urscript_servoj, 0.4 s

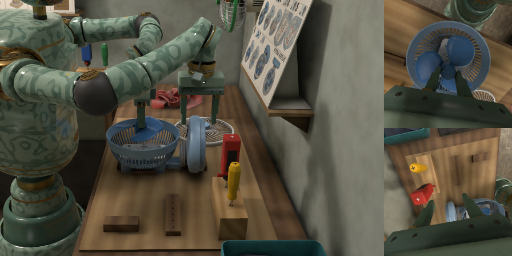R joints 106 46 -79 86 146 -138 1, 537 -291 285, -1 -1 -100, -100 -5 1, 66. L joints 107 2 -96 100 -113 99 -105, 376 -68 176, 0 -1 -100, -13 99 -1, 35. Torso joints 295. Base. Camera 449 -1219 700, 7 90 -43, 100 -6 4
servoj([1.8530, 0.8001, -1.3726, 1.4984, 2.5435, -2.4007, 0.0096]) # right
rq_move(102) # right
servoj([1.8731, 0.0312, -1.6741, 1.7509, -1.9734, 1.7303, -1.8410]) # left
rq_move(173) # left
set_torso([0.295])
set_base([0.000, 0.000, 0.0000])

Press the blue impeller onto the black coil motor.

servoj([1.8463, 0.0306, -1.6963, 1.7517, -1.9973, 1.7017, -1.8233]) # left
rq_move(196) # left
set_base([0.000, 0.000, -0.0002])
